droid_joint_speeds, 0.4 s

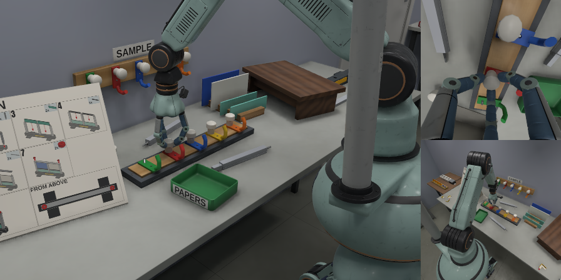R joints -19 42 97 -4 35 -144, 478 175 69, -1 0 -100, -97 24 1, 27, tips 0 -21 147, 20 11 147, -17 11 147. Torso joints 279. Base. Camera -363 905 662, 60 -65 -47, -72 -69 4

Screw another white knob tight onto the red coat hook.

[-0.01, 0.00, -0.01, 0.00, 0.01, 2.24, 0.93, 0.000, 0.023, -0.014, -0.025, -0.013, -0.018, 0.025, -0.016, -0.017, 0.000, 0.000, 0.000, 0.000]
